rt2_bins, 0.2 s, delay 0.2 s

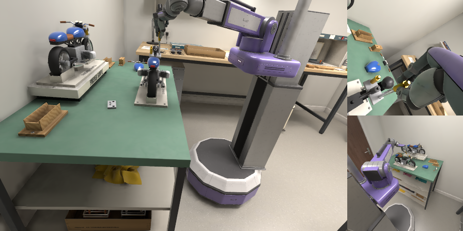R 598 144 1117, -5 -45 -89, 51 -78 36, 4, tips 14 39 121, 23 57 122, 6 58 122, -8 28 65, -17 31 57. Base. Camera 596 1099 1201, -10 -87 -48, -99 6 11

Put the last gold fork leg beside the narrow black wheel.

0 127 122 116 128 128 128 255 128 128 128 128 128 128 128 128 128 128 128 128 128 128 128 128 128 128
